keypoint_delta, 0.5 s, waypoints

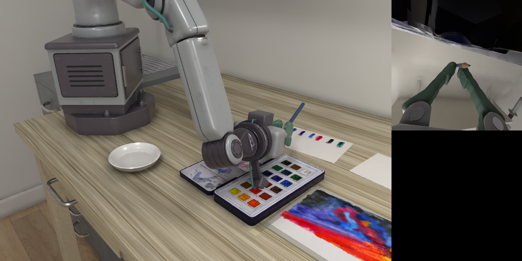R 160 287 591, 59 22 77, -80 2 60, 5. Camera 1098, -1 43 90, 100 3 0

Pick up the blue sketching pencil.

R496505477540486457543485473
